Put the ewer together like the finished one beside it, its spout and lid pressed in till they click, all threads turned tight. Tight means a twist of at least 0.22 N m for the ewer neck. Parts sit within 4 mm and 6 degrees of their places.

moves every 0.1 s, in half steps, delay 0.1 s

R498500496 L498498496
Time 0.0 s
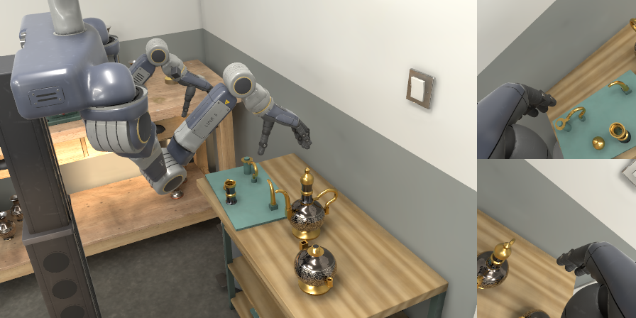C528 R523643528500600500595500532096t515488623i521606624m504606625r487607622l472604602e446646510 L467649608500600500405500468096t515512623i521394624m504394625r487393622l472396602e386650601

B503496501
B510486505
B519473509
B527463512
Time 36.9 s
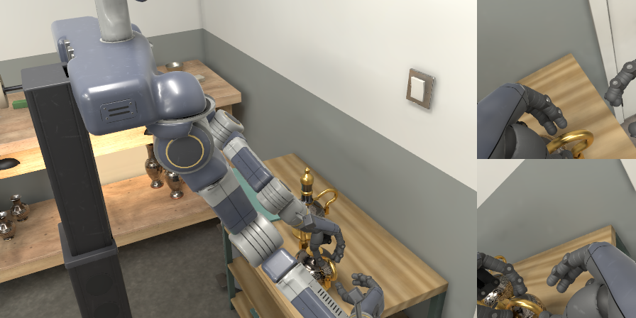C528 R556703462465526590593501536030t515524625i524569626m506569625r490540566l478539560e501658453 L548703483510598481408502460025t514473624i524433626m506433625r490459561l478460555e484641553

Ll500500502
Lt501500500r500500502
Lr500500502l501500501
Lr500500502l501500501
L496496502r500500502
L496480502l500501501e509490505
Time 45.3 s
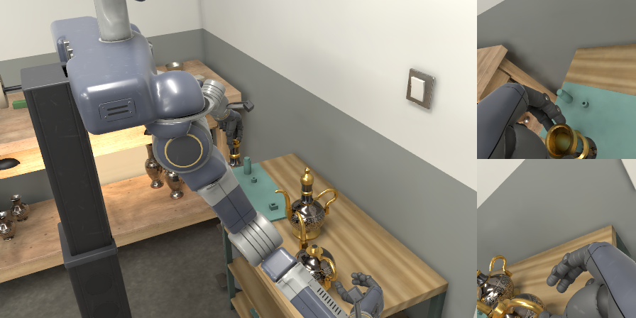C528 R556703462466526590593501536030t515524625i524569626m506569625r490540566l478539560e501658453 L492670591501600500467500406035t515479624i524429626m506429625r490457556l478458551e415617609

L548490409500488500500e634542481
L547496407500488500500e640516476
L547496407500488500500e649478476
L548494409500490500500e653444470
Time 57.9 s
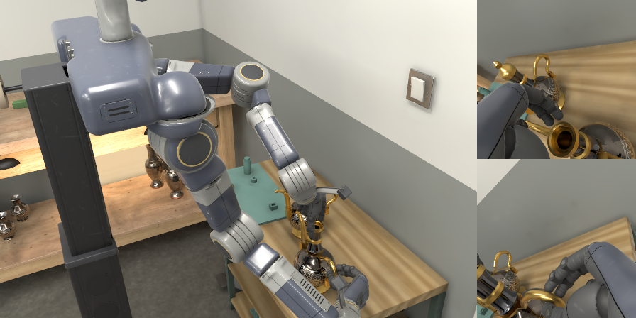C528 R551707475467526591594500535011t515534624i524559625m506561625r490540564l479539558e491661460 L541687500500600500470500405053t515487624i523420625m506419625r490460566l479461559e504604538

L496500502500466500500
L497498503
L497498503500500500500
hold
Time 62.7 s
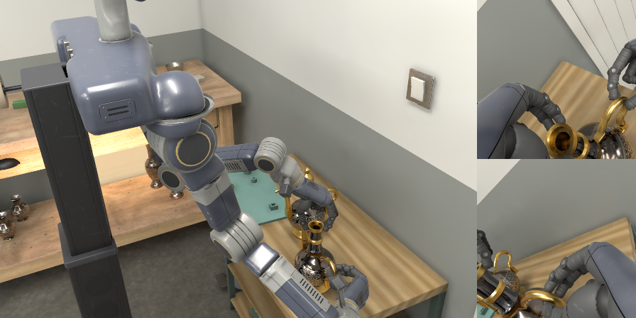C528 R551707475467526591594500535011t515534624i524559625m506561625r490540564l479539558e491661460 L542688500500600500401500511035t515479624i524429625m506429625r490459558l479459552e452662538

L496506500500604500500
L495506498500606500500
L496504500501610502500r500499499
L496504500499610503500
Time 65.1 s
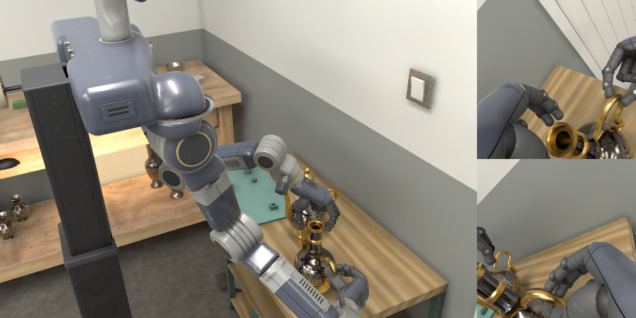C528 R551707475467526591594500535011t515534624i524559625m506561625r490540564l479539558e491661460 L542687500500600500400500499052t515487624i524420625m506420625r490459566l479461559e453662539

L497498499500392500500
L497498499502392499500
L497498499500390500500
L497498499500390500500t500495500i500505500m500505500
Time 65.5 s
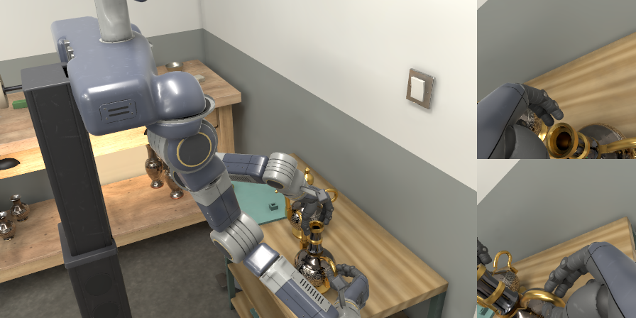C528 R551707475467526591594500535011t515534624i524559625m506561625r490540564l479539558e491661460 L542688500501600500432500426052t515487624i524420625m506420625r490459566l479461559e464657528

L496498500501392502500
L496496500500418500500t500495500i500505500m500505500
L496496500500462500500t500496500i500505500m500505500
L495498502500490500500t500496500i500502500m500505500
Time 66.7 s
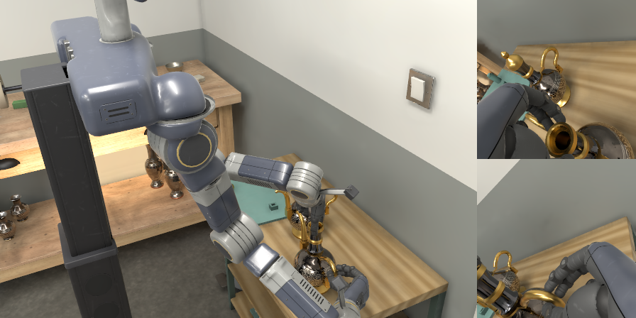C528 R551707475467526591594500535011t515534624i524559625m506561625r490540564l479539558e491661460 L542688500500600500463500407035t515478624i524428625m505428625r490459562l479461556e470651520

L497504499501610502500r500500497l500500498
L497504499501610502500
L497504499500610500500
L495504498499610498500r500499498l500499498
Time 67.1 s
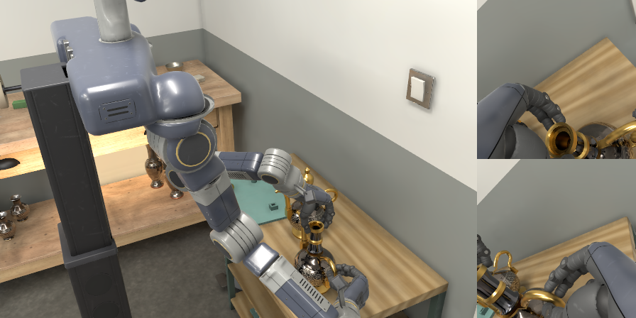C528 R551707475467526591594500535011t515534624i524559625m506561625r490540564l479539558e491661460 L542688500499600500407499463035t515478624i524428625m506428625r490460559l479460553e457661534

L495504498499608498500e482506543
L497504499500606500500
L497504499500604500500t501475493r499499499l500499499
L495504498500606500500
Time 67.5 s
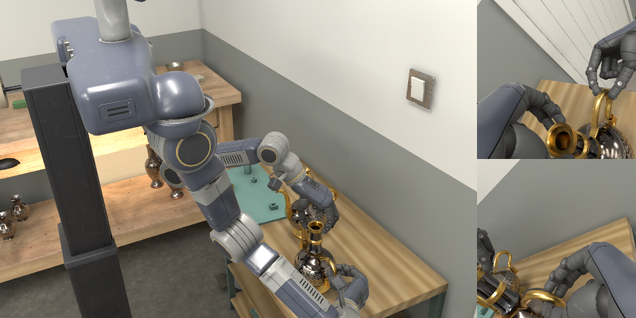C528 R551707475467526591594500535011t515534624i524559625m506561625r490540564l479539558e491661460 L542688500500600501409499541035t516478624i524428625m506428625r490459557l479459551e453662543

L496504500500608500500
L496504500498610501500m500512497r500499499
L496504500498610501500
L496504500501610502500
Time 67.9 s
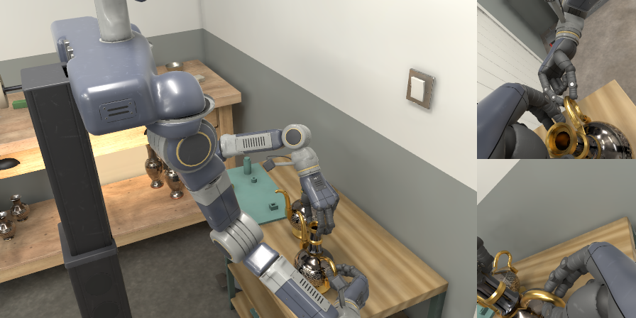C528 R551707475467526591594500535011t515534624i524559625m506561625r490540564l479539558e491661460 L542688499500600501466499594035t515478624i524428625m506428625r490458556l478458551e466656548

L496504500501610502500
L496502500498594501500t501484496i499507498m500507498
L494500501498552501500t500497500i500501500m500501500
Lt500501500i500499500m500499500
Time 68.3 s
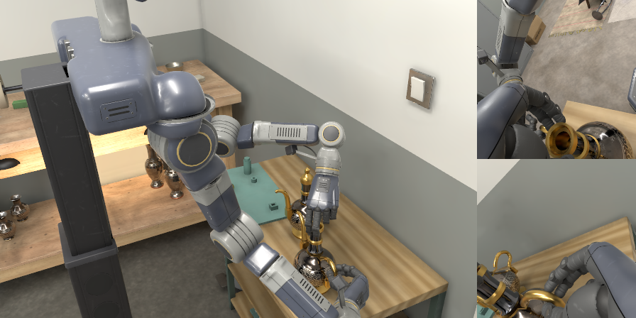C528 R551707475467526591594500535011t515534624i524559625m506561625r490540564l479539558e491661460 L542688499500600500541500591036t515479624i524428625m506428625r490457556l478458551e485641546

L494496501t500502500i500497500m500497500
Lt500502500i500496500m500496500
Lt500506500i500494500m500494500r500501501l500501501
Lt500507499i500495500r500501502
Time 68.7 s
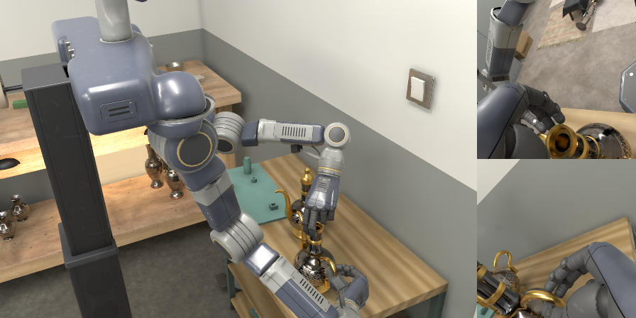C528 R551707475467526591594500535011t515534624i524559625m506561625r490540564l479539558e491661460 L541688499500600500548500588042t515482625i524425625m506425625r490457556l478458551e486640546

Lt500504500m500497500r500502506l500501504
L498498501r500501504l501501504
L498498501500496500500i500499500l501501506
L498496501500482500500t500499500r500500502
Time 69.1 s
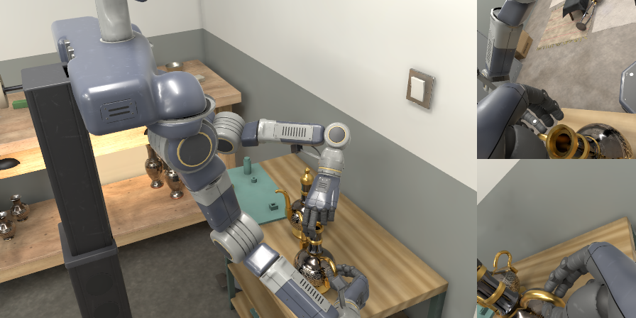C528 R551707475467526591594500535011t515534624i524559625m506561625r490540564l479539558e491661460 L542688499500600500548500588052t515488624i524421625m506420625r490459561l478460554e486640546

L500498500499464498500l500501504
L499498503499444498500r500500502l500500502
L496498502500426500500r500500502
L496500502500408500500r500500502
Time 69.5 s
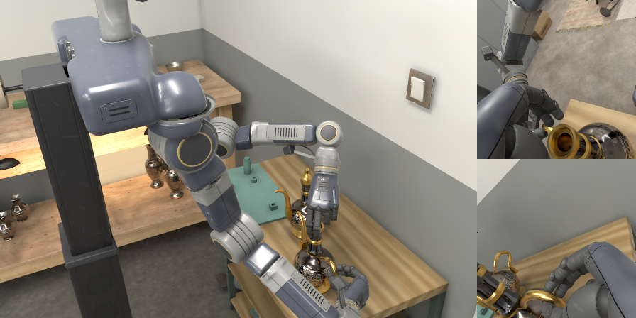C528 R551707475467526591594500535011t515534624i524559625m506561625r490540564l479539558e491661460 L542687499500600500523500597052t515487624i524420625m506420625r490459563l478461559e480646548

L498500501500396500500r500500502
L498498501500392500500
L497498499499394498500r500500501
L499498498499396498500
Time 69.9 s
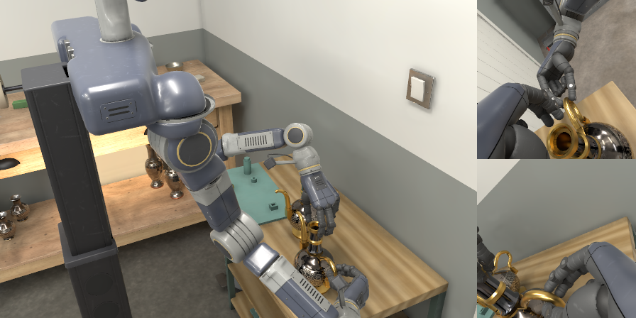C528 R551707475467526591594500535011t515534624i524559625m506561625r490540564l479539558e491661460 L542687500500600500450499587052t515487624i524420625m506420625r490460565l478461560e463658548

L499498498500396500500
L498500501500398500500
L498500501502398499500
L497500499502394499500
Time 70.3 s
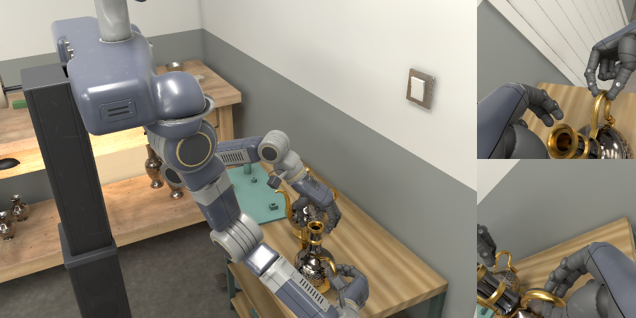C528 R551707475467526591594500535011t515534624i524559625m506561625r490540564l479539558e491661460 L542687500500600499404500526052t515487624i524420625m506420625r490460566l478461560e453662542

L499498498502392499500
L499498498500392500500
L499498498500392500500
L497498499501392502500
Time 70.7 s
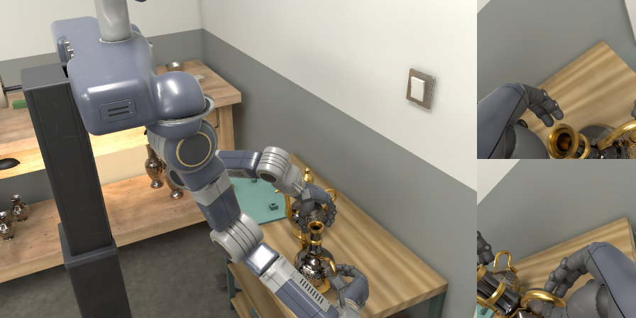C528 R551707475467526591594500535011t515534624i524559625m506561625r490540564l479539558e491661460 L542687500500600499414500449052t515487624i524420625m506420625r490460566l478461560e460659534

L496498502501390502500t500495500i500505500m500505500
L496498502500390500500
L496498500500402500500t500495500i500505500m500505500
L495496498500444500500t500496500i500504500m500504500
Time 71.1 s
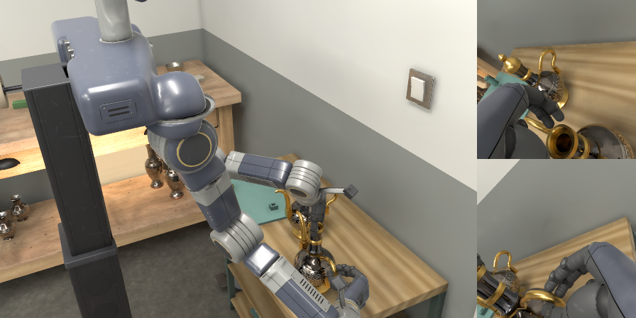C528 R551707475467526591594500535011t515534624i524559625m506561625r490540564l479539558e491661460 L542688500501600500480500402045t515483624i524424625m506424625r490460566l478461560e474648518

L496498500500482500500t500496500i500504500m500504500
Lt500496500i500504500m501500500
Lt500499500i499500500m501500500
L498504501t501489498i499504500m500505499r500500499l501500499
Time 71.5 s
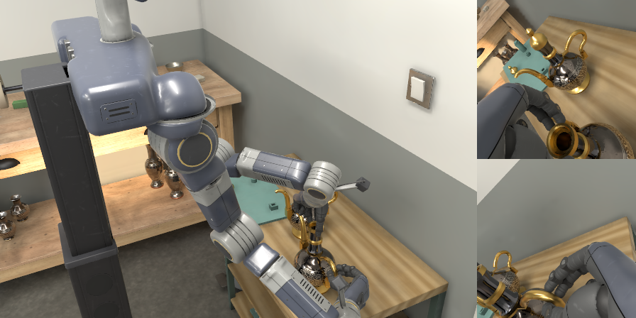C528 R551707475467526591594500535011t515534624i524559625m506561625r490540564l479539558e491661460 L542687499500600500506500400038t515480625i524427625m506427625r490460566l478461560e478642514

L498506501500512500500t501480495i499508498m499510497r500500497l501500497
L499506503500550500500t501482496m499509498e477534536
L499504503500588500500t501481495i499510498m500509497r500500497l501500497
L497504503500606500500t501479495i499510498m500510497r500500497
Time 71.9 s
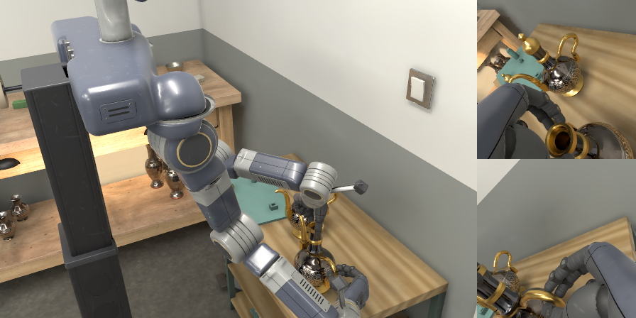C528 R551707475467526591594500535011t515534624i524559625m506561625r490540564l479539558e491661460 L542688499500600500490500401035t515478624i524428625m506427625r490460563l479461557e475646517

L496504502502610499500t501477494i499511498m500512497l500500498
L498504501502610499500m500511497r500500497l500500498
L498504501500610500500l500500498
L496504502500610500500t501476493r500499497l500499498
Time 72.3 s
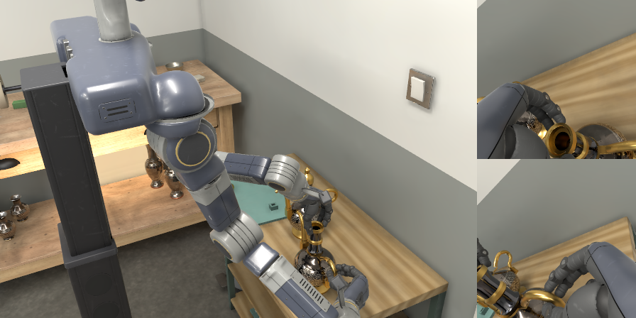C528 R551707475467526591594500535011t515534624i524559625m506561625r490540564l479539558e491661459 L542688499500600500421500438035t515478624i524429625m506428625r490460560l479461555e463657532

L496504502502610499500
L497504499502608499500
L498504501499606498500r499499499l500499498e497502543
L498504501497606499500
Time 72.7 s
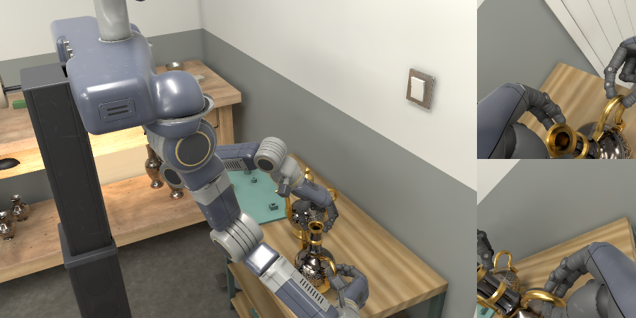C528 R551707475467526591594500535011t515534624i524559625m506561625r490540564l479539558e491661459 L542688499499600501401499515035t515478624i524429625m506428625r490459557l479460553e453662541

L498504501500606500500
L497504499500606500500r500499499
L497504499500608500500
L497504499500610500500
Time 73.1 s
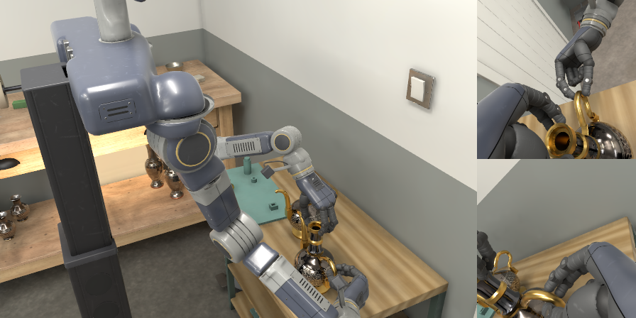C528 R551707475467526591594500535011t515534624i524559625m506561625r490540564l479539558e491661460 L542688499500600501441499581035t515478624i524429625m506428625r490458557l478459551e461659549

L497504499498610501500
L497504499499610503500
L497504499500606500500t501480495i499508498m500508498
L497502499500568500500t500493498i499503499m500503499
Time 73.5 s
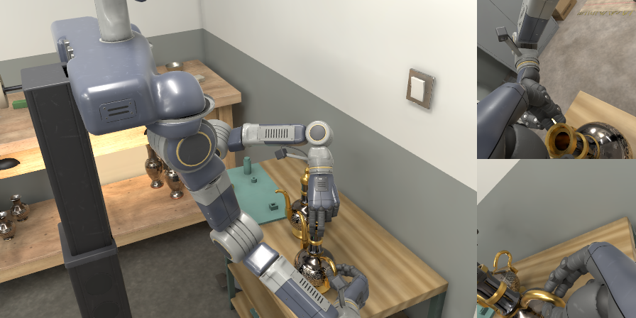C528 R551707475467526591594500535011t515534624i524559625m506561625r490540564l479539558e491661460 L542688500500600501519499598035t515478624i524429625m506428625r490458556l478459551e480645551

L495500498500526500500t500501500i500499500m500499500
L496498500t499502500i500498500m500498500
L496496500500496500500t499502500i500497500m500496500
L496496500500460500500t500503500i500496500m500496500
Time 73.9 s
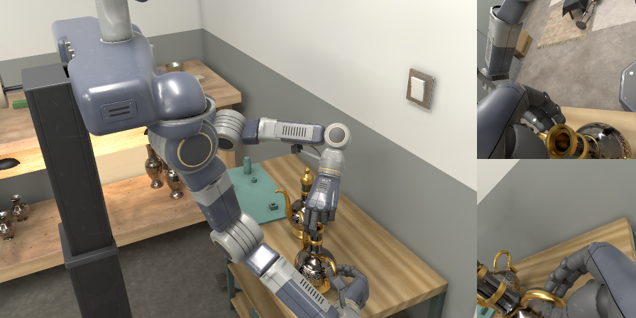C528 R551707475467526591594500535011t515534624i524559625m506561625r490540564l479539558e491661460 L542688499500600500547499588039t516481624i524428625m506427625r490458556l478459551e487639548

L498498501499418498500t500505500i500493500m500494500r500502503l501502502
L497498503499396498500t500505500r500502506l500502505
L496498502499392498500t500503500r500502506l500501504
L497498499498392501500r500500503l500500503
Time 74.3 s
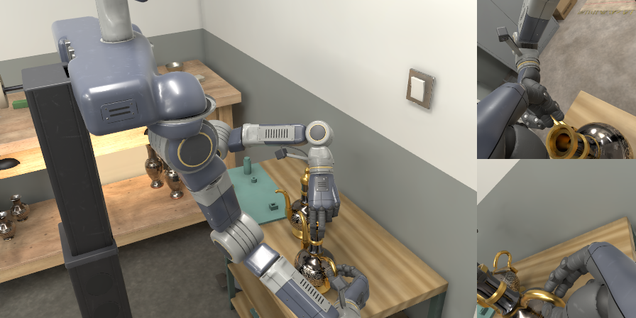C528 R551707475467526591594500535011t515534624i524559625m506561625r490540564l479539558e491661460 L542688499500600501498499600050t515486624i524421625m506421625r490459559l479461553e475650552

L499498498498392501500r500500502
L500498500499394498500t500499500r500500502l501500502
L498498501501396497500r500500502
L497500499500398500500r500500502l500500502
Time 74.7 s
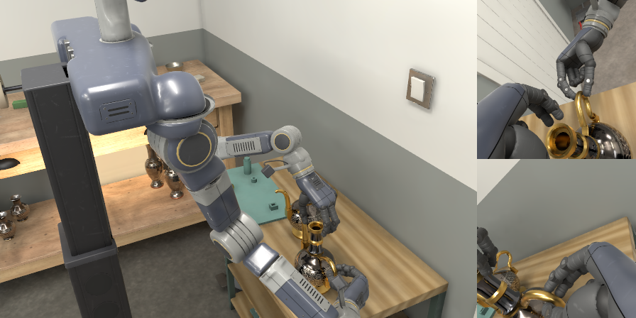C528 R551707475467526591594500535011t515534624i524559625m506561625r490540564l479539558e491661460 L542688499500600500426500567052t515487624i524420625m506420625r490460563l478461556e457660548

L497500499500398500500r500500502l500500502
L498500501500396500500
L499500498502392499500
L499500498502392499500
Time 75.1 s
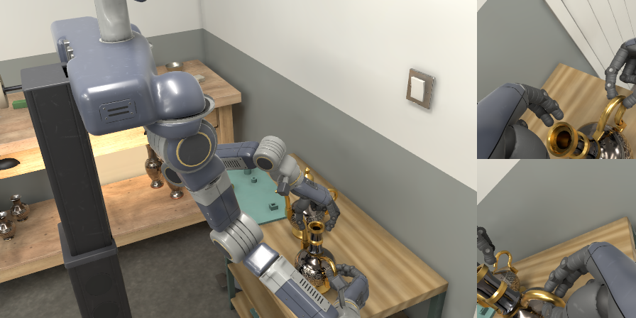C528 R551707475467526591594500535011t515534624i524559625m506561625r490540564l479539558e491661460 L542688500500600499400500495052t515487624i524420625m506420625r490460566l478461559e454662542

L498498501500392500500e569464448
L498498501501392502500
L498498501501390502500
L497498497500392500500
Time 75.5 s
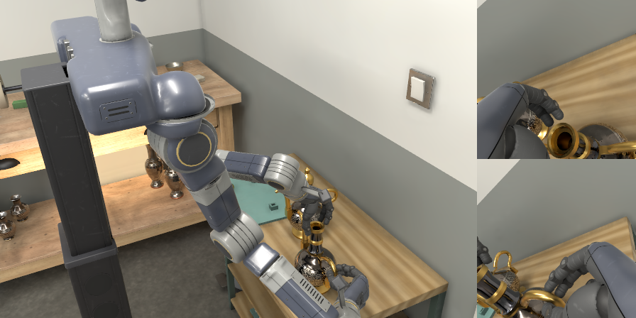C528 R551707475467526591594500535011t515534624i524559625m506561625r490540564l479539558e491661460 L542688500500600500435500424052t515487624i524420625m506420625r490460566l478461559e467655531

L495496498500394500500
L494496501500424500500
L496498500500468500500
hold
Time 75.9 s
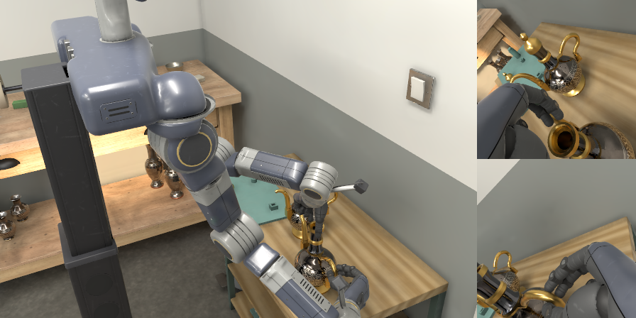C528 R551707475467526591594500535011t515534624i524559625m506561625r490540564l479539558e491661460 L542687499500600500503500400052t515487624i524420625m506420625r490460566l478461559e478643516

hold
L500500504t500498500i500501500m500501500
L500502504500502500500t500495500i500505500m500504500
hold
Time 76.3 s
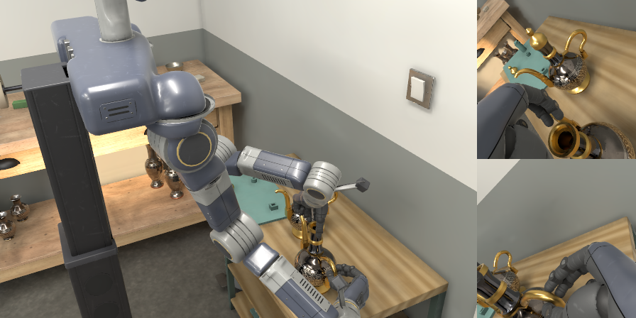C528 R551707475467526591594500535011t515534624i524559625m506561625r490540564l479539558e491661460 L542688500500600500506500400051t515486624i524420625m506420625r490460566l478461559e479642516

L499500503t500496500i500505500m500504500
Lt500496500i500504500m500504500
Lt500501500i500504500m500504500
L496502502i500504500m500504500
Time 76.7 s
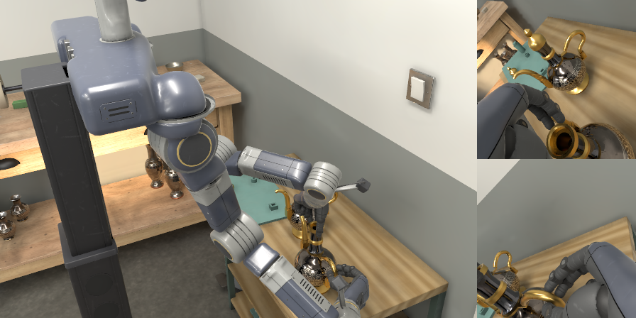C528 R551707475467526591594500535011t515534624i524559625m506561625r490540564l479539558e491661460 L542688500500600500505500400041t515482624i524427625m506425625r490460566l478461559e479642516

L496506502500508500500i500499500m500504500
L498506501500546500500m500504500
L498502501500586500500t500495500i499502500m500501500
L498500501500604500500t501485498i499508499m500505498r500500498l501500499
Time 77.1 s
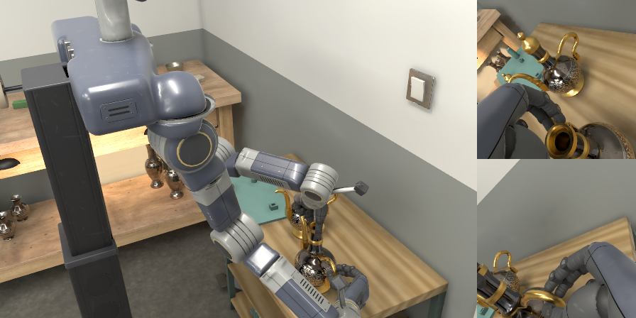C528 R551707475467526591594500535011t515534624i524559625m506561625r490540564l479539558e491661460 L542689500500600500490500400040t515483624i524427625m506429625r490460566l478461559e477645518

L497498499500608500500t502476495i499512498m500509497r500500497l501500497
L497498499500608500500r500500497
L497498499500608500500t501477494i498513497m500511496r500500497l501500498
L497498499500608500500r500500497l500500498
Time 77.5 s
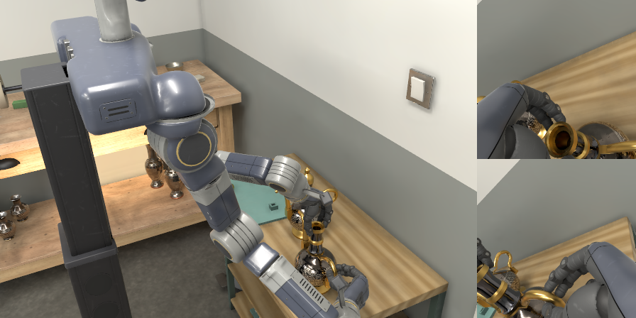C528 R551707475467526591594500535011t515534624i524559625m506561625r490540564l479539558e491661460 L542689500500600500422500438036t516479624i524428625m506430625r490460563l479461557e464657534

L497498499500608500500r500500497l500500498
L497498499499606498500r500500497l500500498
L496498500499604498500
L496500500500604500500r500499497l500499498e518492536
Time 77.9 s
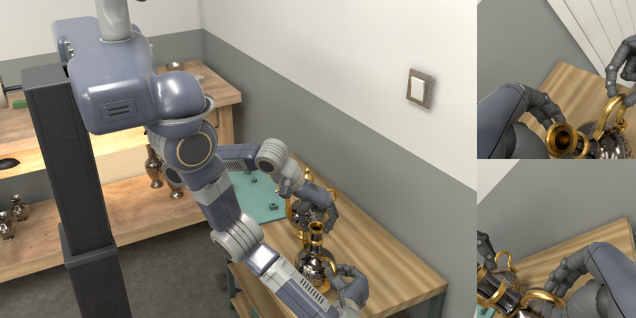C528 R551707475467526591594500535011t515534624i524559625m506561625r490540564l479539558e491661460 L542689500500600500401500514035t515479624i524428625m506430625r490460560l479461554e453662543

L497500499500604500500
L498500501500606500500
L496498500500608500500r500499499l500499499
Rt500501500 L496498500500608500500
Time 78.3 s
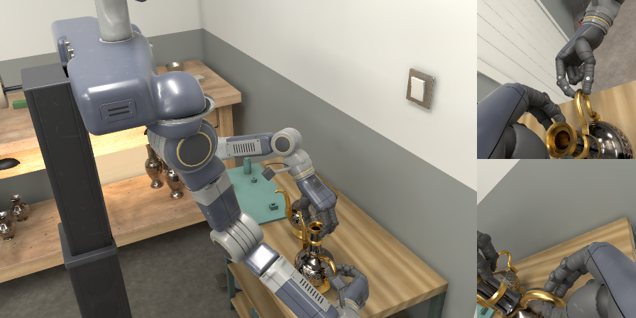C528 R551707475467526591594500535011t515534624i524559625m506561625r490540564l479539558e491661460 L542689500500600501440500580035t515479624i524428625m506430625r490459557l479460552e461658550

L496498502499608503500
L496498502501610502500r499499499l500499499
Rt500501500 L496498502500606500500t501481495i499512497m500509497
L496496500500572500500t500492499i499505499m500504499r500499500
